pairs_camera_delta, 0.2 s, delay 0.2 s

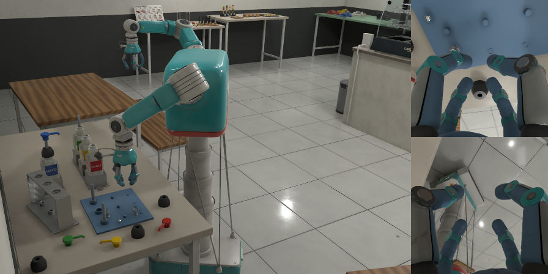R -389 -380 2220, -2 92 39, 96 -10 27, 49, tips 0 -31 123, 31 0 123, 0 31 123, -31 0 123. L -276 152 1431, -2 92 39, -88 -20 43, 27, tips 0 20 123, 20 0 123, 0 -20 123, -20 0 123. Base. Camera 825, 2 -92 -39

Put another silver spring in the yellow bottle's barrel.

R: position x=+0 y=+0 z=+0 grip=-1 thumb thumb_x=+0 thumb_y=+0 thumb_z=+0 index index_x=+0 index_y=+0 index_z=+0 middle middle_x=+0 middle_y=-1 middle_z=+0 ring ring_x=+1 ring_y=+0 ring_z=+0 | L: position x=+31 y=+41 z=-28 rotation rx=-0.1 ry=+0.0 rz=-0.1 grip=+1 thumb thumb_x=+0 thumb_y=+0 thumb_z=+0 ring ring_x=+0 ring_y=+0 ring_z=+0 | base forward=+0 left=+0 turn_left=+0.0
